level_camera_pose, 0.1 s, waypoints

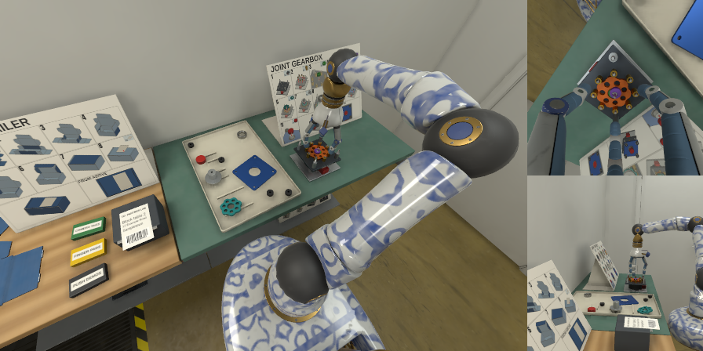R 193 498 523, 0 100 0, -64 0 77, 79, tips 0 -49 153, 40 23 153, -40 23 153. Base. Camera 613, 0 80 60, 100 0 0
R548624381500600500436500577079t500500500i500500500m500500500 B500500500

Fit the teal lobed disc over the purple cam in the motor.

R548625381500600500437500577142t500467494i531518494m469518494
